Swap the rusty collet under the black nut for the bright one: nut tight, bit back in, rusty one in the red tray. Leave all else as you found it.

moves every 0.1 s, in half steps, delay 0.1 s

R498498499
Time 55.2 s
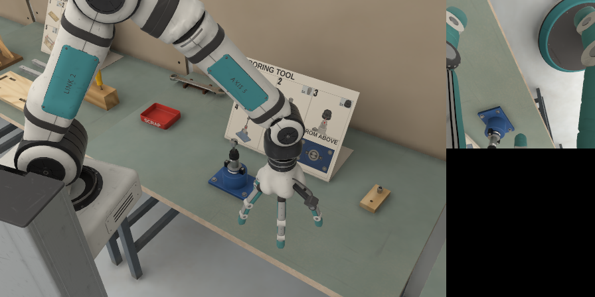C540 R522699427500600500408500539158t500410647i585472647m553573647r447573647l415472647e453562421

Ri502499499l498499499
Ri510497495l490497495
Ri519494489l481494489
Ri518494489l482494489
Ri516495489l484495489
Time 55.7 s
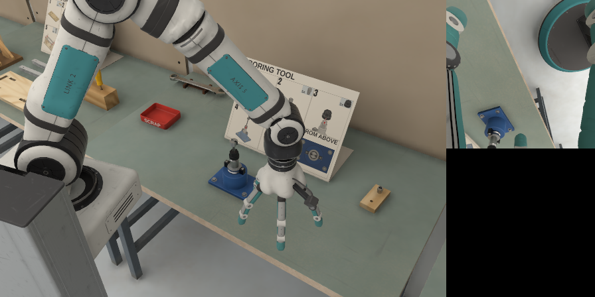C540 R522699427500600500408500539158t500410647i601467638m553573647r447573647l399467638e453562421

Ri512496491l488496491
hold
hold
hold
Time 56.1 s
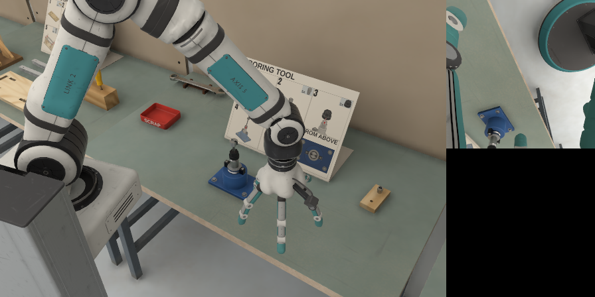C540 R522699427500600500408500539158t500410647i613463629m553573647r447573647l387463629e453562421

R491494502500504500500t500504500m498497500r502497500
R480486503500510500500t500507500m496494500r504494500
R463470506500520500500t500510500m494492500r506492500
R443456511500530500500t500510500m494492500r506492500
R425442514500540500500t500509500m494492500r506492500
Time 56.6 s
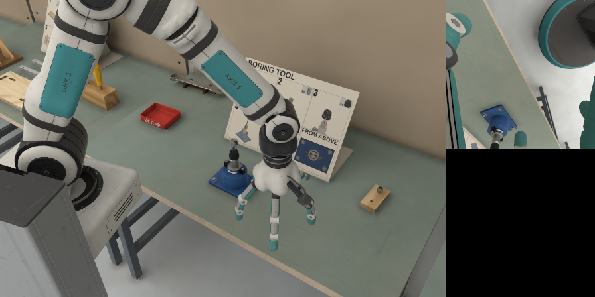C540 R517695428500600500413500549146t500419647i613463629m548565647r452565647l387463629e444558421

R415434515500548500500t500507500m494491500r506491500
R412432516500550500500t500505500m494491500r506491500
R416436515502548501500t500505500m494491500r506491500
R432446514501538502500t500506500m494491500r507491500
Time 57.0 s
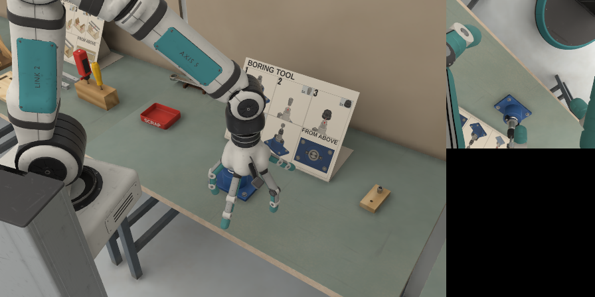C540 R499681431501600500434501575123t500428647i613463629m540555647r460555647l387463629e420551420

R447460510501530502500t500507500m493491500r507491500
R467474507499520502500t500508500m493491500r507491500
R480482505499512502500t500508500m493491500r507491500
R489488503499508502500t500508500m493491500r507491500
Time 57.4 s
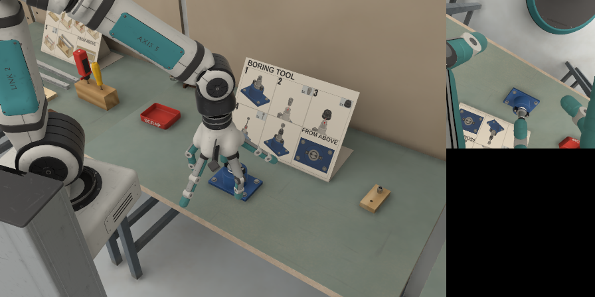C540 R489674433501600500450501587099t500437647i613463629m533545647r468544647l387463629e407551418

R494492500t500508500m493491500r507491500
R496498499t500509500m493490500r507490500
Rt500510500m493490500r507490500
Rt500510500m493490500r507490500
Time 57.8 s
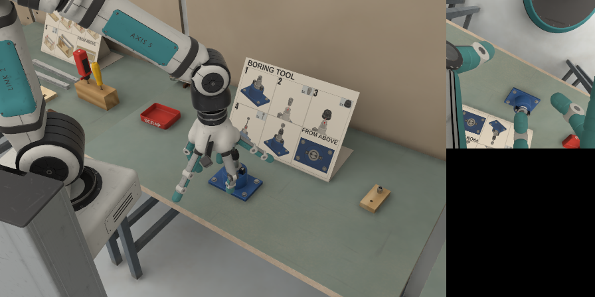C540 R487673433500600500453500588074t500447647i613463629m524534647r476534647l387463629e406551417

R502498501t500511500m496495500r504495500
Rt500511499m496495499r504495499
Rt500511499m497496499r503496499 B502501500
Rt500511500 B508503500
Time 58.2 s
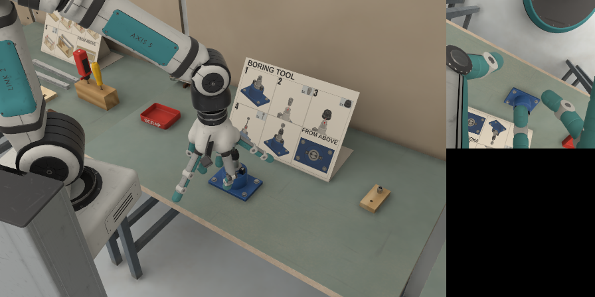C540 R487672433500600500453500588053t500461647i613463629m519526647r481526647l387463629e406551418

Rt500503499m498497499r502497499 B516505500
Rt500512495i497501502m492489495r508489495l503501502 B525508500
Rt500502500i500501500m500500501r500500501l500501500 B534511500
Rt500502500m499499500r500499500 B541513500
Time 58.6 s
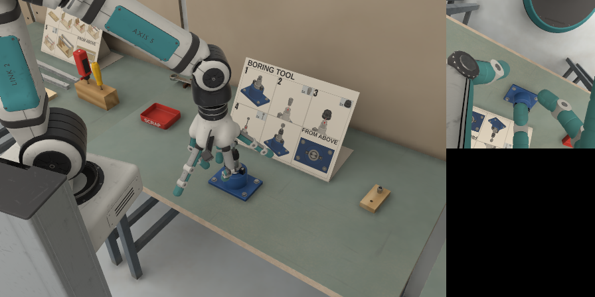C540 R488672439500600500453500588040t500469645i612463630m515521645r485521645l388463630e407551424

Rt500508497i497501503m496495497r503495497l503501503 B546514500
Rt500499501i501499499m502503501r498503501l499499499 B550516500
Rt500498502r497504502 B553517500
B555518500
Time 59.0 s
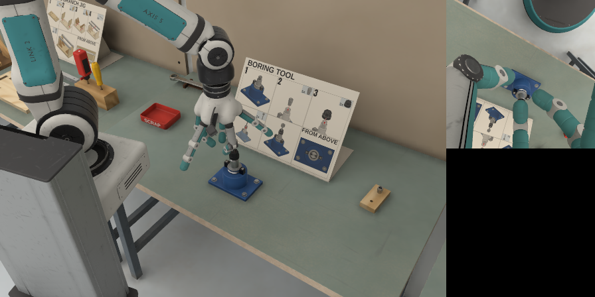C540 R490672459500600500453500588028t500476643i611464631m512517644r487517644l389464631e408551444

B556518500
B555518500
B552517500
B548515500
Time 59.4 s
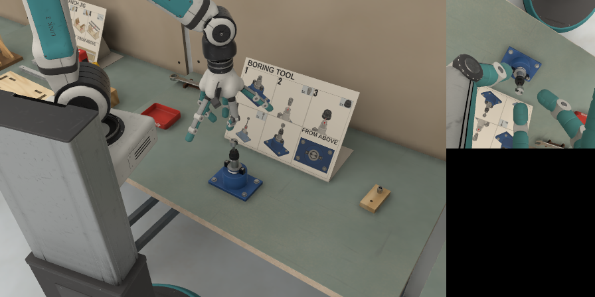C540 R492672484500600500453500588041t500471646i613463629m517523646r483523647l387463629e410551469

B543513500
B537512500
B529510500
B521507500
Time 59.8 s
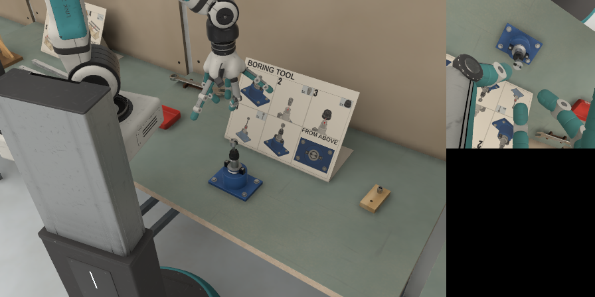C540 R494673504500600500453500588041t500471646i613463629m517523646r483523647l387463629e412551488

R499498496502502501500 B512504500
hold
hold
R501500496
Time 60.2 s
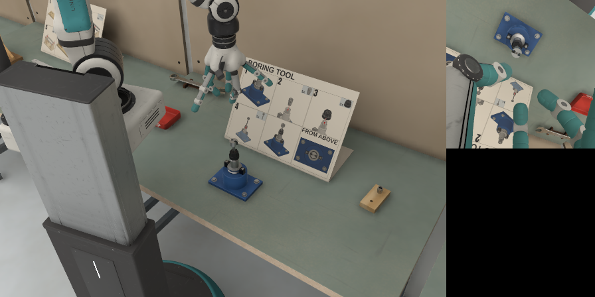C540 R494672511500600500453500588041t500471646i613463629m517523646r483523647l387463629e412551494

hold
hold
hold
R500506500
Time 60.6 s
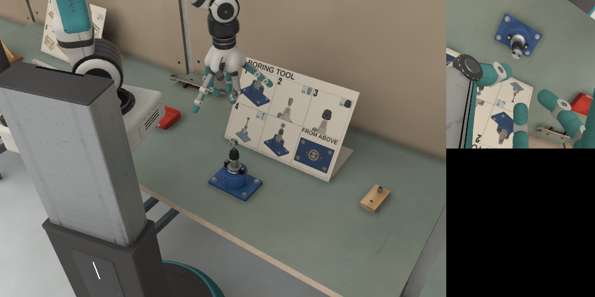C540 R494672510500600500453500588041t500471646i613463629m517523646r483523647l387463629e413551494

R501518498e500518500
R500532500e498536499
R500544500e500544500
R500552500e508542502
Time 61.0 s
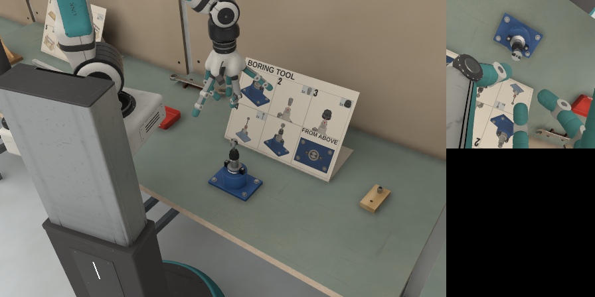C540 R494678510500600500453500588041t500471646i613463629m517523646r483523647l387463629e413557494

R500550500e506542502
R500542500e500542500
R500538500e498542499
R501542498e500542500
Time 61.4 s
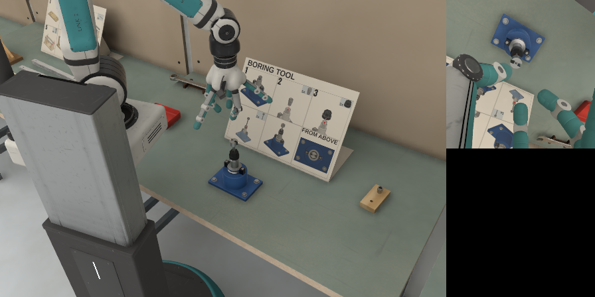C540 R494687510500600500453500588041t500471646i613463629m517523646r483523647l387463629e414564495

R501542498e500542500
R500540500e500542500
R500538500e498542499
R500538500e498542499
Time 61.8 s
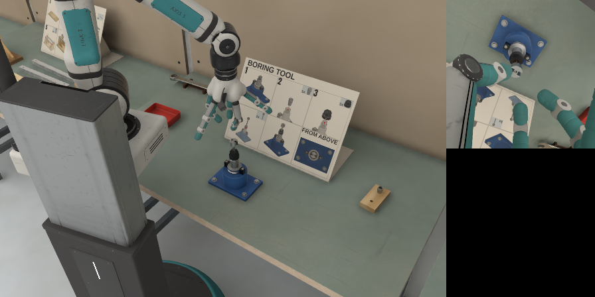C540 R494697510500600500453500588041t500471646i613463629m517523646r483523647l387463629e414575495

R500532500e494542498
R500518500e492532498
hold
hold
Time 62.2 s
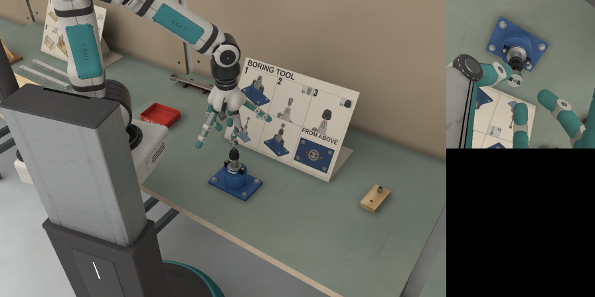C540 R494702510500600500453500588041t500471646i613463629m517523646r483523647l387463629e413581494

hold
hold
hold
R502502501500508500500
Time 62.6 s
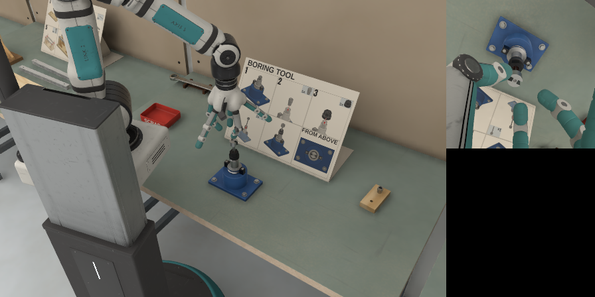C540 R494702510500600500453500588041t500471646i613463629m517523646r483523647l387463629e413581494

R503504503500520500500
R504506507500540500500
R505508510500556500500
R507510512500568500500
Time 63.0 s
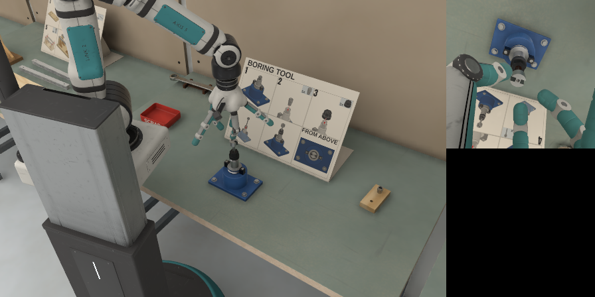C540 R495703511500600500473500596041t500471646i613463629m517523646r483523647l387463629e414581494

R509512513500574500500
R508512515500576500500
R506512514500574500500
R507518512500570500500
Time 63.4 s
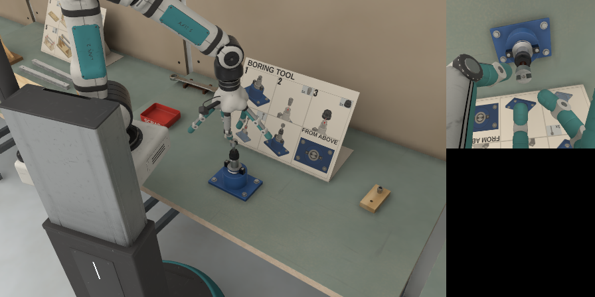C540 R496706514500600500527500596041t500471646i613463629m517523646r483523647l387463629e418581495

R505528510500562500500
R505542506502540501500
R501548502502518501500
R500542500
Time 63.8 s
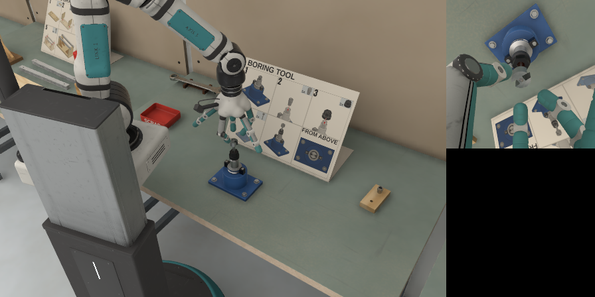C540 R497714516500600500561500580041t500471646i613463629m517523646r483523647l387463629e426581498

R500528500
R500516500
R500510500
hold
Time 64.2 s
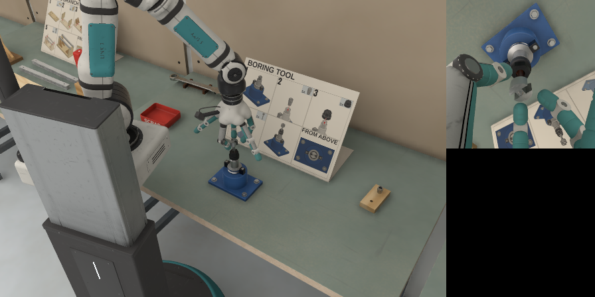C540 R498719516500600500561500579041t500471646i613463629m517523646r483523647l387463629e430582498

hold
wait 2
R498500499t500501500m499499500r501498500
R498502499t500505500m497496500r503496500
Rt500508500m495493500r505493500
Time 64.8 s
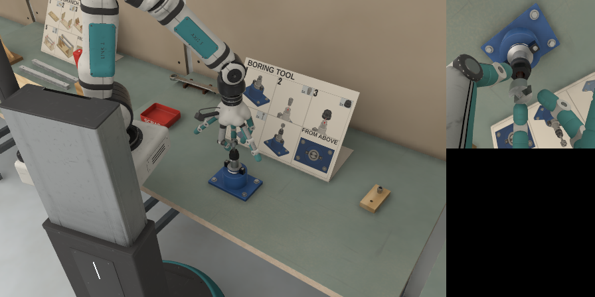C540 R497719516500600501561500580038t500473646i613463629m516522647r484522647l387463629e430582499

Rt500510500m494491500r507491500
Rt500503499m499499499r501498499
Rt500506497i498501502m497495497r504495497l502501502
Rt500500501i500501500m498498500r501499500l500501500
Rt500498501r500501501l499500500
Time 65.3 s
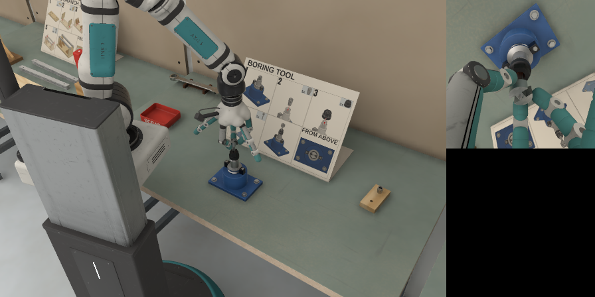C540 R497720516500600500561500580023t500481645i612464630m512516645r489516646l388464630e431582499

Rt500502499i499500500m499499499r502498499l501500500
Rt500510494i495501504m496495495r505493495l506501505
Ri494501505m496495495l508502507
Rt500508496i494502505l506502505
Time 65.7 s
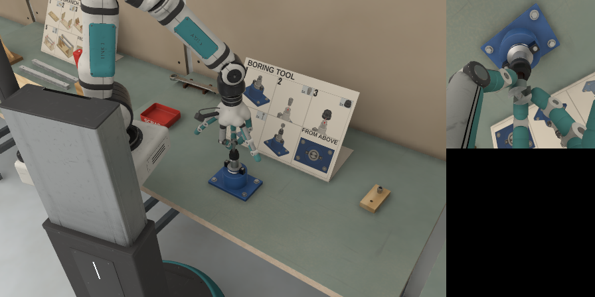C540 R497719516500600501561500580021t500481646i611464631m510515646r489515646l391465633e431582499

Rt500508496i494502505m496494497r504493496l504501503
R500496500i494502505l503501502
R500492500i494502504
R500484500i494502504m497494497r505493496
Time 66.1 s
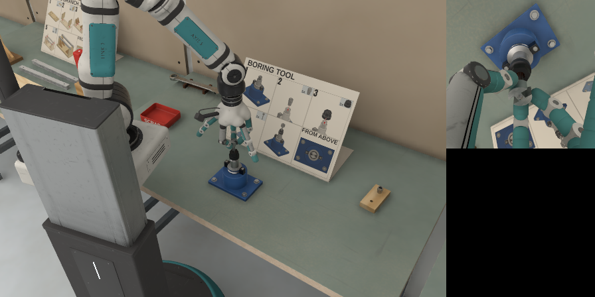C540 R497719516500600500561500580020t500481645i603467637m510515645r490515646l401468640e430582498

R499476498i493502504l499500499
R501460498i493502504
R500446500t500509496i493502504r505492496
R500440500t500510495i494502503m495496497r505490495
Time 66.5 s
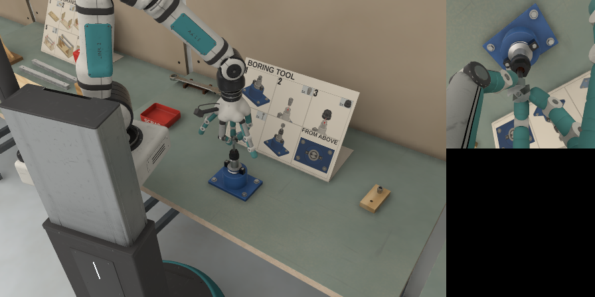C540 R497714516500600501561500580020t500481645i596469642m510513645r490516646l404469643e426581497

R502440499t500512494i495502502m494495497r506489494
R516446494m494495496r507488492
R534460489
R566488480
